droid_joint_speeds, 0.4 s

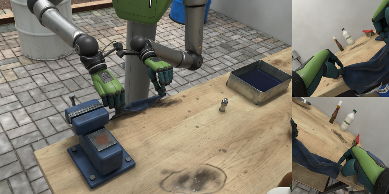R joints 73 14 -86 75 72 -36 10, 613 125 947, 5 23 -97, 57 79 21, 0, tips 16 40 123, 16 55 124, 6 45 63, -10 43 56, -22 42 51. L joints 5 13 -36 122 -62 -99 68, 467 233 949, 44 43 -79, -46 -64 -61, 0, tips 16 -39 124, 17 -54 125, 7 -44 64, -10 -43 56, -22 -42 51. Camera 1224 361 1518, -77 -19 -62, -30 95 9

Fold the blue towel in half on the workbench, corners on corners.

[-0.03, -0.35, -0.01, -0.45, -0.17, 0.12, -0.04, 1.00, 0.000, 0.000, 0.000, 0.000, 0.000, 0.000, 0.000, 0.000, 0.000, 0.000, 0.000, 0.000, 0.000, 0.000, 0.000, 0.05, 0.06, 0.57, 0.04, 0.85, 0.17, -0.11, 1.00, 0.002, -0.015, -0.007, 0.004, 0.016, -0.007, 0.000, -0.003, -0.003, 0.000, 0.000, 0.000, 0.000, 0.000, 0.000]
